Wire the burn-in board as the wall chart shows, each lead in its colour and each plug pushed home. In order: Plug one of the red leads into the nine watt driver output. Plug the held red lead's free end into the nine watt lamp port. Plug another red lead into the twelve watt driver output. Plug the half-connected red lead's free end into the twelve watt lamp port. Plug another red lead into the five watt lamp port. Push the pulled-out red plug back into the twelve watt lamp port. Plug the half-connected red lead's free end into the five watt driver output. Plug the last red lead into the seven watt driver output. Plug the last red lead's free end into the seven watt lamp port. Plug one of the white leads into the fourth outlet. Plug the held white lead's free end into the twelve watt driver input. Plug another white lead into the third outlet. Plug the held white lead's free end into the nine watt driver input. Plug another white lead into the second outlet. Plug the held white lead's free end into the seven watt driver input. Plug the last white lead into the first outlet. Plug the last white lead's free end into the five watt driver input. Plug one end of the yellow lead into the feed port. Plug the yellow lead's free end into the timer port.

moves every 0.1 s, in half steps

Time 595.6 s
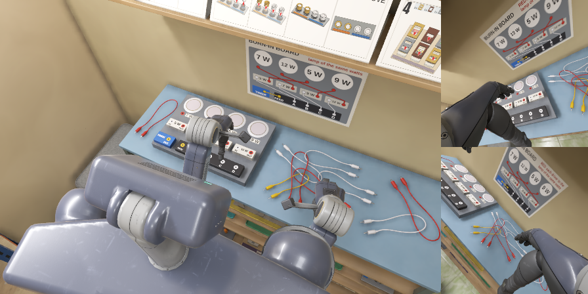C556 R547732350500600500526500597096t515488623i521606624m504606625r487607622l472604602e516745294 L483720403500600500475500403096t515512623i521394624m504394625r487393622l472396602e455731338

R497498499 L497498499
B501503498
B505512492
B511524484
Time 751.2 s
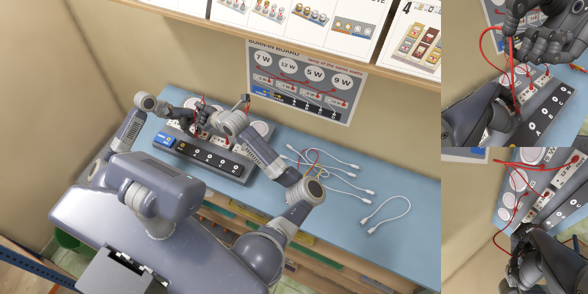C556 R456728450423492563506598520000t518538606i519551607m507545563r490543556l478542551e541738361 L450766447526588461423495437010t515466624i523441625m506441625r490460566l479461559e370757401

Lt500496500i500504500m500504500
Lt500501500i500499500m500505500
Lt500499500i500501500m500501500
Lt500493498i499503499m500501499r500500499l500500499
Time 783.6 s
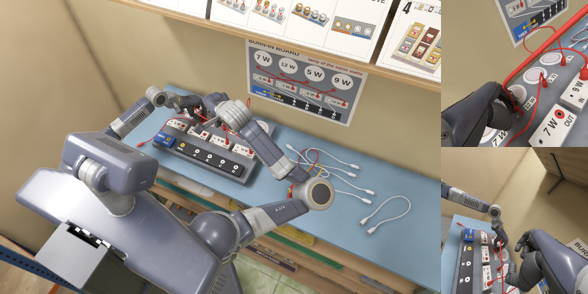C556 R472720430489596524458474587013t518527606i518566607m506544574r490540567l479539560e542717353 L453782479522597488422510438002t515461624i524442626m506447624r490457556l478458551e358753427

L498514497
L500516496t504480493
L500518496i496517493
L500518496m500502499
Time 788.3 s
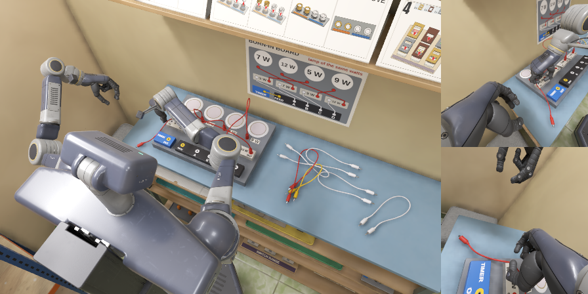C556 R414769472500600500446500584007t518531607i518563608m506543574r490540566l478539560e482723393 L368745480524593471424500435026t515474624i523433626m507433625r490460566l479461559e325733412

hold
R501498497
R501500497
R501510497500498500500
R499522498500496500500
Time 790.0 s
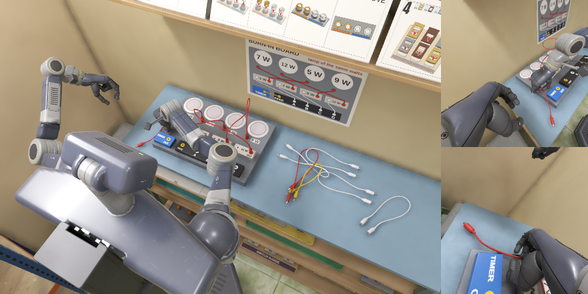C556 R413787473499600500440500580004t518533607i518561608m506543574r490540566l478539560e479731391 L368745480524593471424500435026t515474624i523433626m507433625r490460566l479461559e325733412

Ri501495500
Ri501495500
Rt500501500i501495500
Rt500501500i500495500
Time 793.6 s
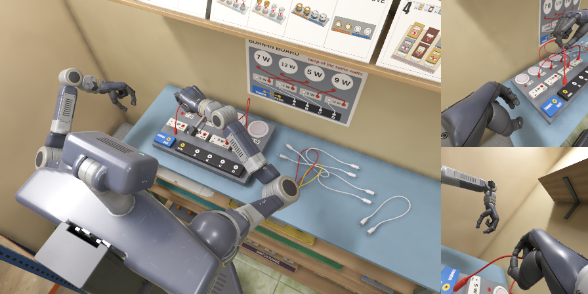C556 R443737460454575547446434553000t518538606i519551608m507545563r490543556l478542551e523744367 L387751474530591472431500428024t515473624i523434626m507434625r490460566l479461559e327742409

R541502480503496505500 L585524470497488495500
R527502486501498502500e511510479 L586524469497488495500
R514502492 L584524468497488495500
R506500494 L584524468495488496500
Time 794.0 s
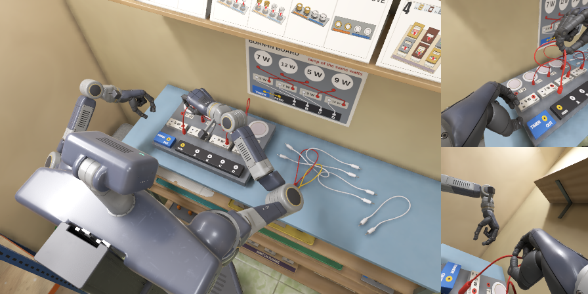C556 R448737457452574547447433552000t518539606i519551608m507545563r490543556l478542551e525748361 L406756468536589472438501422024t515473624i523434626m507434625r490460566l479461559e331750407

R502498496 L586524469495486496500e521524504
L585524470497486495500e522520505
L578522471498488497500
L568518473498490497500
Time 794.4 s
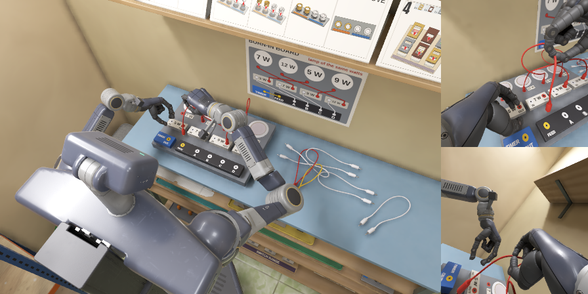C556 R448737457452574547447433552000t518539607i519551608m507545563r490543556l478542551e526748361 L425762462541587473446500416024t515473624i523434626m507434625r490460566l479461559e336755409

L549512480
L529508487499496498500
L515502493
hold
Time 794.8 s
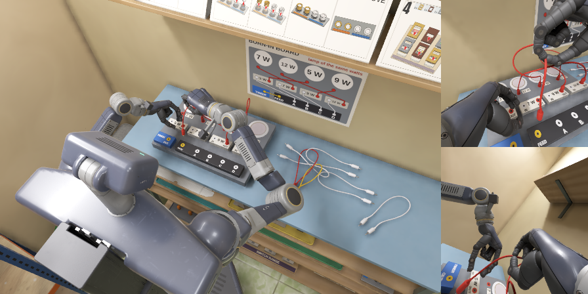C556 R448737457452574547447433552000t518539607i519551608m507545563r490543556l478542551e526748361 L431763460543587474448500415024t515473624i523434626m507434625r490460566l479461559e339757410

hold
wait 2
L503498482495500508500
L509494464489500516500
L515494463487500517500
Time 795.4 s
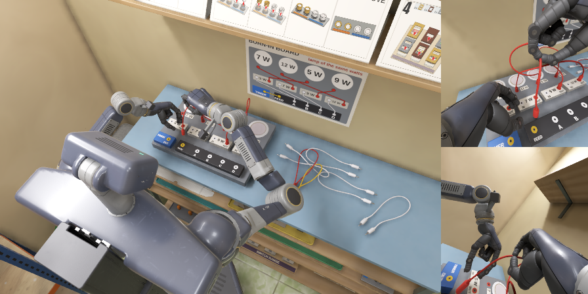C556 R448737457452574547447433552000t518539607i519551608m507545563r490543556l478542551e526748361 L431763457539587471448495415024t515473624i523434626m507434625r490460566l479461559e340755413

L514494468489500513500e505472532
L508496481495500508500e501482518
hold
hold
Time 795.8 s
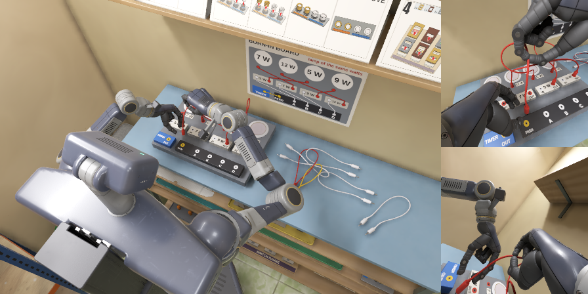C556 R448737457452574547447433552000t518539607i519551608m507545563r490543556l478542551e526748361 L433762452532588466449486415024t515473624i523434626m507434625r490460566l479461559e340751417

L504500495498500501500t500498500i501502500m500502500
L508502493497500502500t501496499i500503499
L516502488t500498500i500502500
L523500484t500497499i500503499m500502499
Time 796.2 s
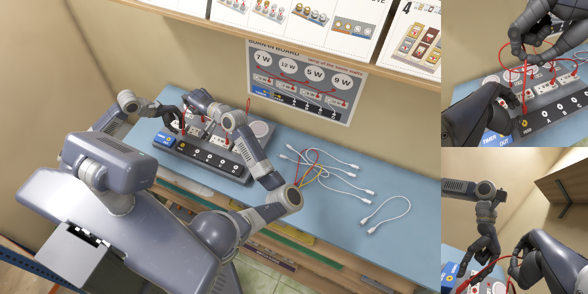C556 R448737457452574547447433552000t518539607i519551608m507545563r490543556l478542551e526748361 L435763451531588465449484415019t515470624i523436625m507436625r490460566l479461559e341751418

L521498485t500501501i500499500m499500500
L516498488i500499500
L508500493m500499501
hold
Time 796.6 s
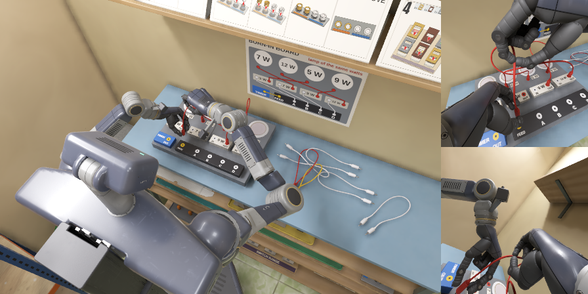C556 R448737457452574547447433552000t518539607i519551608m507545563r490543556l478542551e526748361 L438763449531588465449484415020t515471624i523436625m506436625r490460566l479461559e343751420

hold
Lt500495500i500504500m500505500
Lt500494500m500506500
Lt500494500i500505500m500506500
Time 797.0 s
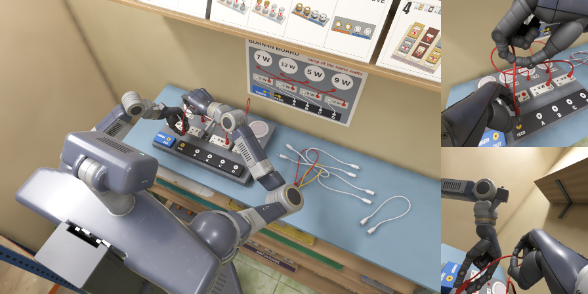C556 R448737457452574547447433552000t518539607i519551608m507545563r490543556l478542551e526748361 L438763449531588465449484415013t515467625i524439625m506439626r490460566l479461559e343751419

Lt500495500i500505500m500506500
Lt500495500i500505500m500506500
Lt500499499i500505500m500501499
Lt500494498i500502499m500503498
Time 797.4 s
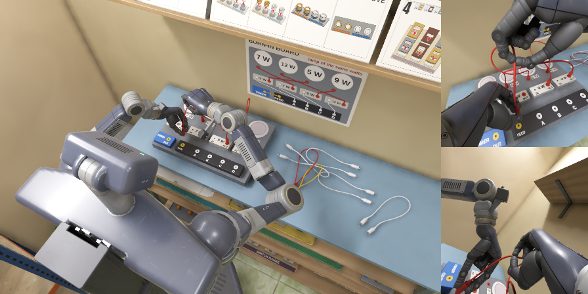C556 R448737457452574547447433552000t518539607i519551608m507545563r490543556l478542551e526748361 L438763449531588465449484415008t515466625i524443626m506443626r490460566l479461559e343751419

Lt501488496i499503498m500505497r500500498l500499498
Lt502484495i499504498m499507497r500500497l501500497
Li499505498l501500497
Li499506498r500500497l501500497
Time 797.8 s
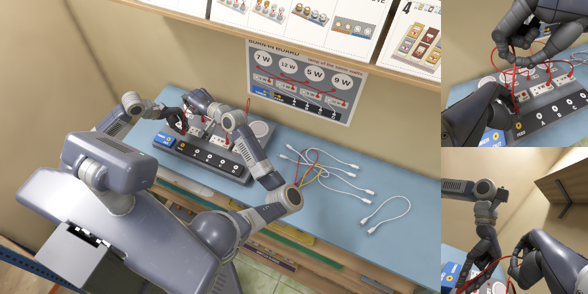C556 R448737457452574547447433552000t518539607i519551608m507545563r490543556l478542551e526748361 L438763449531588465449484415005t515463624i524442625m506443626r490460563l479461556e343751419

Lt501487496i498507498r500500497
Lt501490497i498506498m500506497l500500498
Lt501492497i499505498r500500497l500500498
Lm500505498l500499498
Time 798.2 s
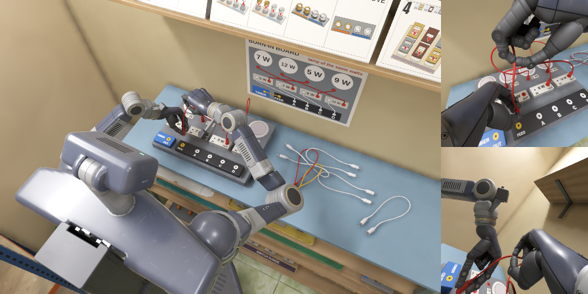C556 R448737457452574547447433552000t518539607i519551608m507545563r490543556l478542551e526748361 L438763449531588465449484415005t515463624i524442625m506444625r491460559l479461553e343751419

Lr500499497l500499498
hold
Rt500507496i501493496
R501498497499500498500t499499502i500502502m500500502r500499502l500499501 Lr499499499l500499499
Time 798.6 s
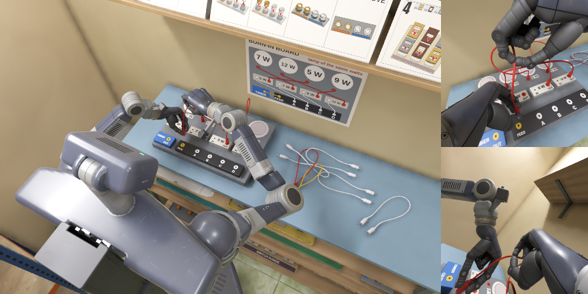C556 R448737457452574547447433552000t518539607i519551608m507545563r490543556l478542551e526748361 L438763449531588465449484415005t515464624i524442625m506444626r491459557l479460552e343751419

R501496497494500494500t498487507i497519508m500500504r500499504l500499502
R500492496482500483500t495472510i496532509m500498508r500498508l501498507
R500488496471500471500t497476507i497530506m500499509 Lt500491497r500498499l500499500
R505480492463500462500t497483503
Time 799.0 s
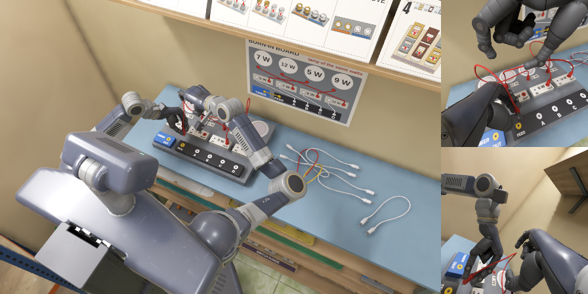C556 R448736457462585536439448560031t514515616i515580617m507543571r490541563l479540557e527736367 L438763449531588465449484415005t515463624i524442625m506444626r490458556l478459551e343751419

R512468488462500460500t499493501i499506501r500500502l500499502e493374551
R520448479473500470500r500500502
R526436470484500482500m500500501l500500501
R525446471492500491500t501500500i500499500
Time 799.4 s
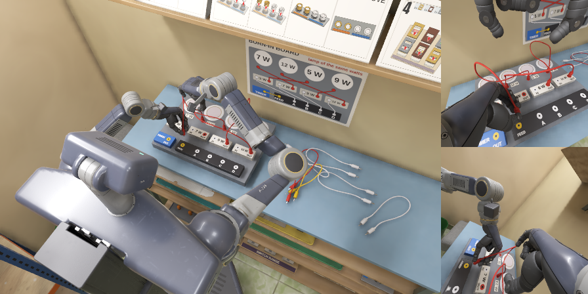C556 R453727452484597516430477568041t513508617i514586618m507544574r490540566l479539559e527714373 L438763449531588465449484415005t515463624i524442625m506444626r490457556l478458551e343751419

R520464479t502500500
R510482489
hold
hold
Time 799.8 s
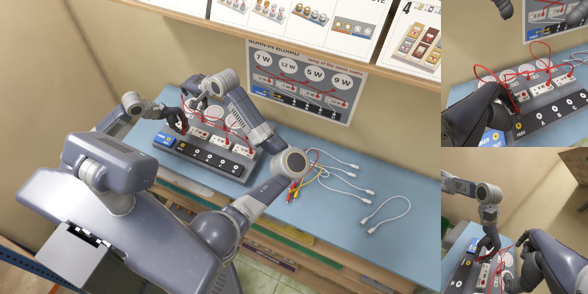C556 R456722450485598515430479568041t515509617i515585618m507544574r490541566l479539559e528712373 L438763449531588465449484415005t515463624i524442625m506444626r490457556l478458551e343751419

hold
hold
hold
R514500489499498498500 L494504501504504500500
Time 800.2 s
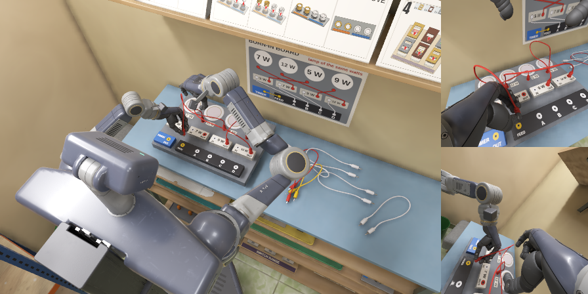C556 R456722449485598515430479568041t515509617i515585618m507544574r490541566l479539559e528712373 L438763449531588465449484415005t515463624i524442625m506444626r490457556l478458551e343751419

R533498480499496498500t500502496i501496494 L488512512511512498500
R558498465499494498500t501511489i502488489e530508468 L484516531520524498500e498508489
R582498450495490496500t501511490e539508453 L482518551527534495500e489504486
R603498443494488494500t501510494i501491496e541512445 L484514566529536494500t501490497e495498496
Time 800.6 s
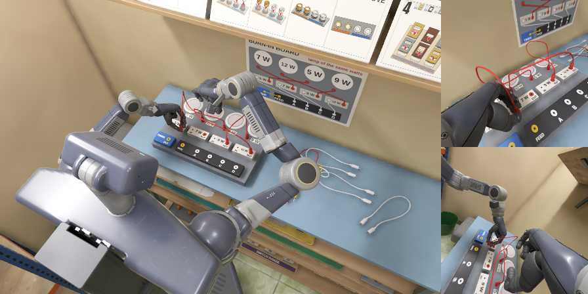C556 R471722441487598511425482564024t516519607i517574608m507544574r490541566l479539559e534713365 L434767458527592473433499426005t515463624i524442625m506444626r490457556l478458551e341753416

R613498436494486494500t501507498i501490499e541514440 L491512571527532495500t501488496m500506497e507496508
R618500432494484494500t501510499i501489500e537514438 L498520555520522498500t501487496i499506498e512502509
R619502430494484494500i501495500e531510439 L501528532511514498500m500507497e511508503
R619512430495484491500i501497500e528512441 L501522513t501487496e506510499
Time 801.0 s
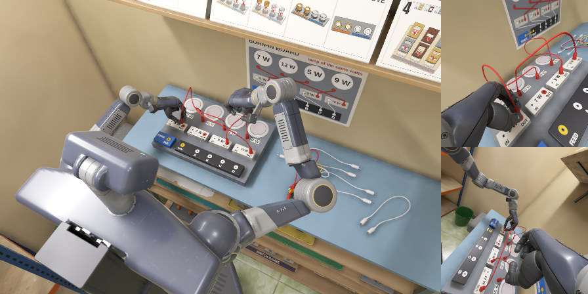C556 R494722428490599507419487557010t517528606i518564608m507544574r490541566l479539559e543716351 L433772469526595480422508438005t515463624i524442625m506444626r490457556l478458551e343753417

R619530433495484491500t500497500e522518443 L501512502i498506498e503506498
R623560440493486492500t500497499i501495498m500500498r500500498l500500499e516528446
R629592450493486492500t500501500i499499500m499500500r500499500l501500500e510540450
R634618471496486493500e501542471
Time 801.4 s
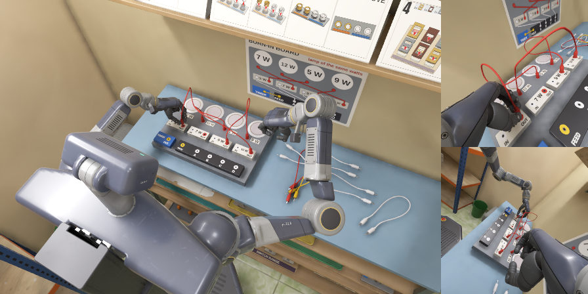C556 R526739414495600503412495547009t517529606i518561607m506543574r490540565l479539559e547723338 L433774470526595481422509438005t515463624i524442625m506444626r490457556l478458551e343754417

R634632489496486493500t500504501m500500501r500500501l500500501e494534494 L499500498502500499500
R612636500496488493500t500501500i500499500e491524512
R585634505498492492500t501503498i501496498m500500498r500501498l500500498e487526522 L499500498500500500500
R549624503499496494500t500501500i500501500m500500501r499500500l501500500e485532518
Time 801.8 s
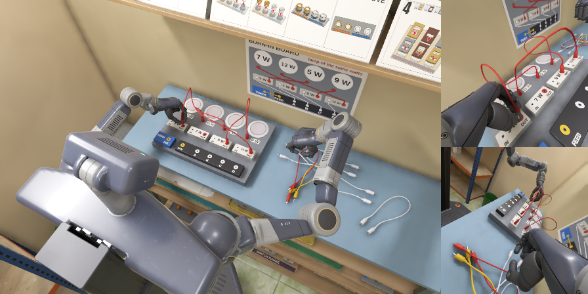C556 R547765414498600500409498540006t517531606i518561607m506543574r490540566l479539559e545730339 L433774470526595481422509438005t515463624i524442625m506444626r490457556l478458551e343754417

R517608501i500502501m500500501r500500501
R503574501m500500501r500500501l500500501
R499544498
R497520499
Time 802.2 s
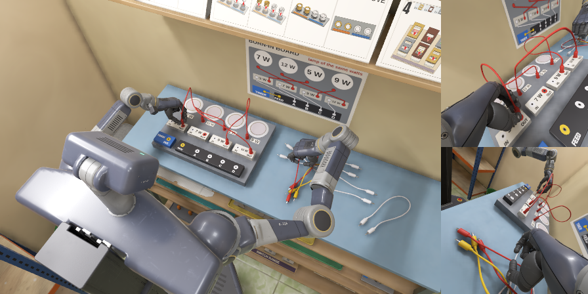C556 R550784414499600500408499540006t517532607i518562608m506543574r490540566l479539560e543737340 L433774470526595481422509438005t515463624i524442625m506444626r490457556l478458551e343754417

L499498498
hold
hold
hold
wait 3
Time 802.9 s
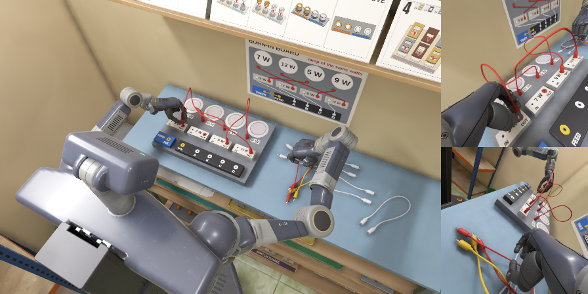C556 R550784415500600500408500540006t517532607i518562608m506543574r490540566l479539560e542737340 L433774470526595481422509438005t515463624i524442625m506444626r490457556l478458551e343754417

L496504498498500497500
R499498498 L495508499495500491500
L494508501496500493500
L496508500497500495500
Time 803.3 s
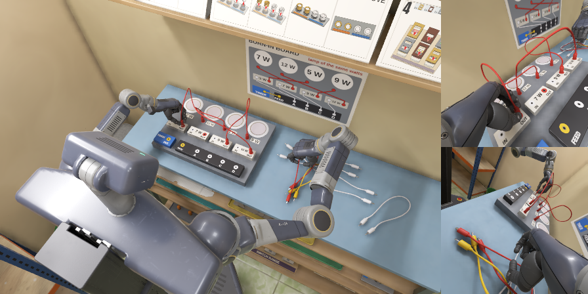C556 R550784415500600500408500540006t517532607i518562608m506543574r490540566l479539560e542737340 L433775470530593478422511438005t515463624i524442625m506444626r490457556l478458551e343756415

L499510498
R499498498 L499510498
hold
hold
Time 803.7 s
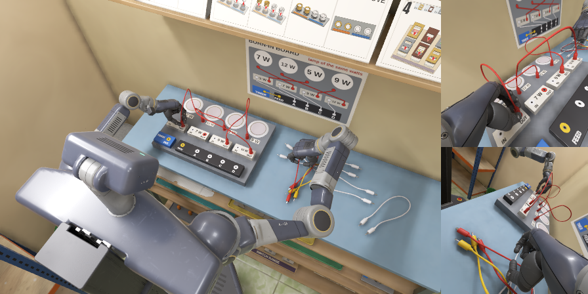C556 R550784415500600500408500540006t517532607i518562608m506543574r490540566l479539560e542737340 L433777470531592478423511438005t515463624i524442625m506444626r490457556l478458551e344757414

hold
L501504497
L500504496t501483494i498509497m499509495
L498506497t502479492i498511496m499511494
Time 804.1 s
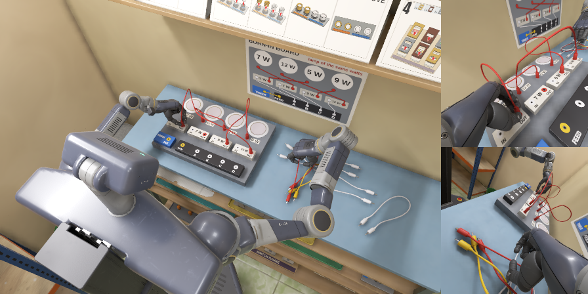C556 R550784415500600500408500540006t517532607i518562608m506543574r490540566l479539560e542737340 L433777470531592478423511438004t515462624i524442625m506443626r490457556l478458551e344757414

L498510497
L498512497
L500514496
L500516496
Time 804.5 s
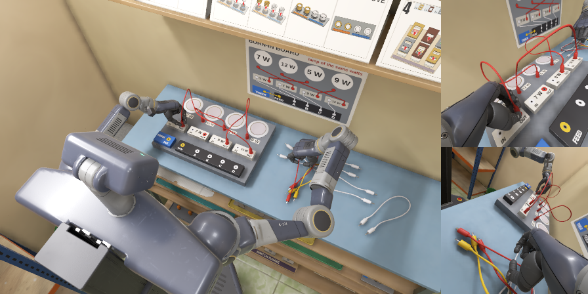C556 R550784415500600500408500540006t517532607i518562608m506543574r490540566l479539560e542737340 L433777470532592479423512437003t516461624i524442625m506443626r490457556l478458551e344758413

L500516496
L500516496
L500516496
hold
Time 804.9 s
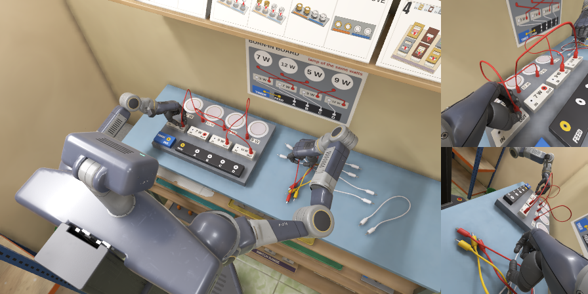C556 R550784415500600500408500540006t517532607i518562608m506543574r490540566l479539560e542737340 L433779470532592479423512437003t516461624i524442625m506443626r490457556l478458551e344759413

hold
L500512496
L500506496
L500500496
L500496496
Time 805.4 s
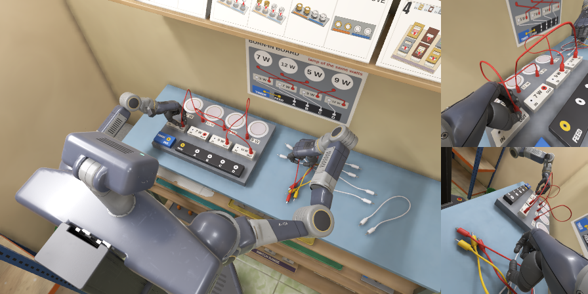C556 R550784415499600500408500540006t517532607i518562608m506543574r490540566l479539560e542737340 L432778470531592478423511438003t516461624i524442625m505443626r490457556l478458551e344759413

hold
Lt501485494i498509497m500510495
Lt501487495i498508497m500509496
Lt501485494i498509497m500510495
R497504499t500499500 Lt501486495i498508497m500509496
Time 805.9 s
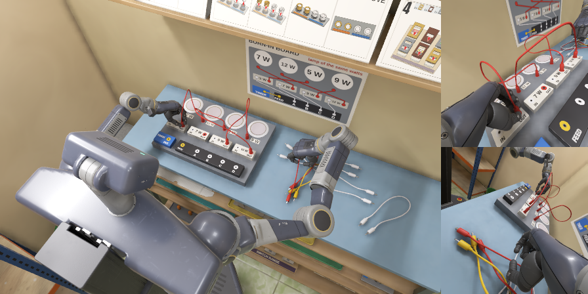C556 R550784415500600500408500540006t517532607i518562608m506543574r490540566l479539560e543737340 L432778470531593478423511438004t516461624i524441626m505443626r490457556l478458551e344758413

R496516500 Lt500495497i499503498m501503497r500501502l500501501
R491530501 L502496496t500507500i500495500m501494499r500502507l500501504
R489544502 L501496497t499512501i500492500m501490499r500502506l501502508
R491546501 L492492507t500513501i500492500m500490500
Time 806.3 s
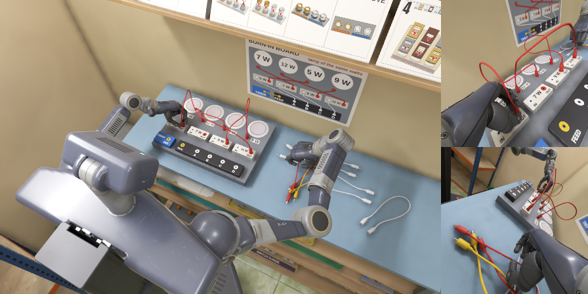C556 R549789415500600500408500540007t517531606i518562608m506543574r490540566l479539560e541740340 L433778469531593478423511438010t515464623i524439625m506440625r490459560l478459554e344758413

R496534500 L479482524t500508500r500500502
R497518499t500505500i500495500 L473468528t500503500m500499500r500500502e490470522
R497506499 L472452515r500500502l500501501
Ri500494500 L469446491t500499500r500500502
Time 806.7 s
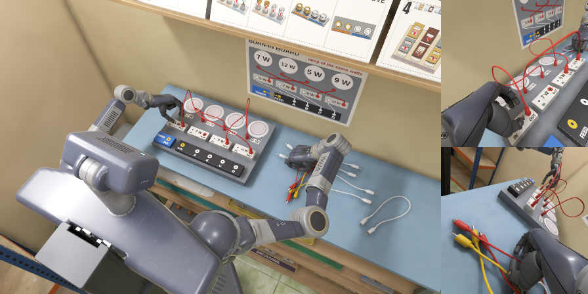C556 R548795416499600500408500540003t517533607i518560608m506543574r490540566l479539560e540743341 L428773474531593478422511438027t515474624i524432625m506432625r490459564l479460559e342753416

Rt500502500i501494500 L463448462t500499500
Ri501494500 L456452442r500501501
Rt500501500i501494499 L457456440r500501501
R499500498t500502500i501495499 L464466447e471494471
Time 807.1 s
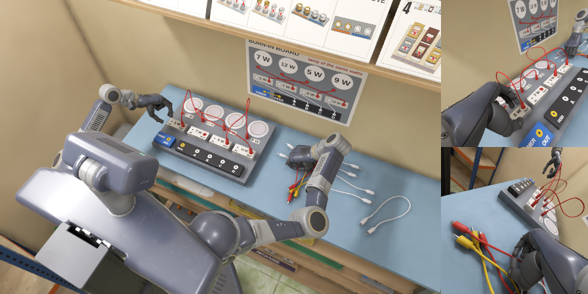C556 R548795416500600500408500540000t517536607i519553609m506543574r490540566l479539560e540743341 L419761464531593479423511437026t515474624i524432625m506433625r490460566l478461560e335753410

Rt500503500i501495498e502492503 L478480467
Rt500505500 L489490486
Rt500506499 L497496495
Rt500503498i500496497
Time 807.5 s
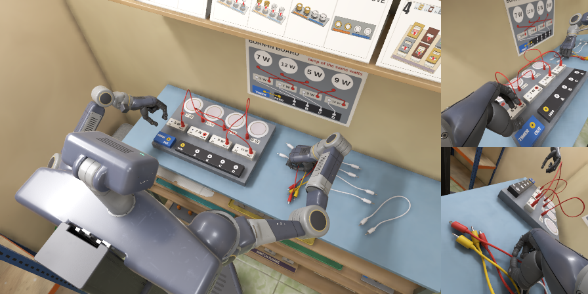C556 R548796416500600500408500540000t518538608i520552609m506543574r490540566l479539560e540742341 L416758459531593478423511437026t515474624i524432625m506433625r490460566l479461560e332752407

Rt501506496i501493495m500500497r500500497l500500498
Rt501508494i502491493l501500497
Ri502491494m500500497r500500497
Rm500500497r500500497l501501497
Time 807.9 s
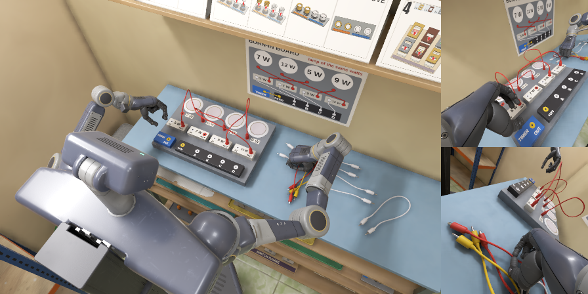C556 R548796416500600500408500540000t518538606i519551608m506543571r490540563l479539557e540742341 L416758459531593478423511438026t515474624i524432625m506433625r490460566l479461560e332752407

Rt501508496m500500497r500500497
Rm500500497r500500497l500500498
R501490497m500500497r500500497l500500498 L495496491t500498500i499501500
R501474497m500500497l500500498 L489490478t501493499i499503500m500503500r500499498l500499498
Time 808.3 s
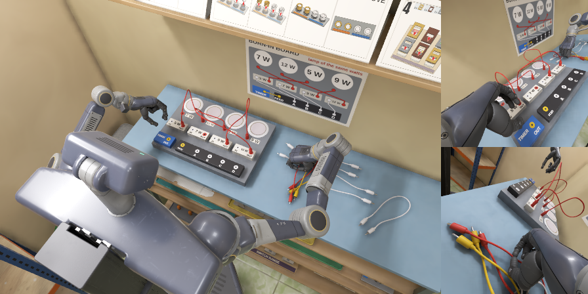C556 R548795416500600500408500540000t518538607i519551608m506544568r490540560l479540554e540741341 L415758459531593478423511438026t515473624i524432625m506433625r490460566l479461560e332752406

R498448497m500500497r500501497l500501498 L495480456498502501500t500498500i500501500m500501500r500499500l501500500
R496418493m500500497l500501498 L508470432498504501500t500494499i500503500m500503500r500500499l501500499
R497392490501500502500m500501498e519460493 L535472418497506499500t499503500i500499500m500499500r500500501l500500501
R498376492502500503500m500501498r500501499l500501499e520448498 L567482418496508500500
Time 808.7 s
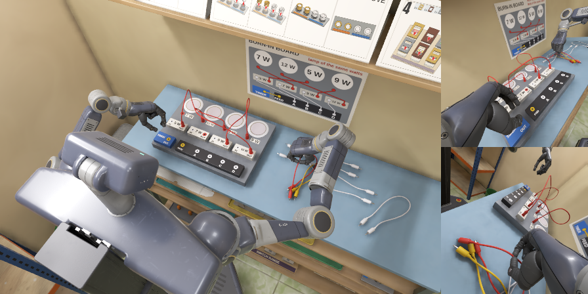C556 R547778415499600500408499540000t518538607i519551608m507544564r490541557l478541552e543736339 L418752446530592476421510440018t515468623i524435625m506435625r490460565l479461559e331752404

R494368494502500508500m500501499e515444502 L595490424494512501500t500505501i500499500r500500501
R491366496504500511500r499502499 L609496432493512500500
R488374500508502516500 L615500435493512500500e561478582
R486384504508504521500 L617498434494512501500e575472586
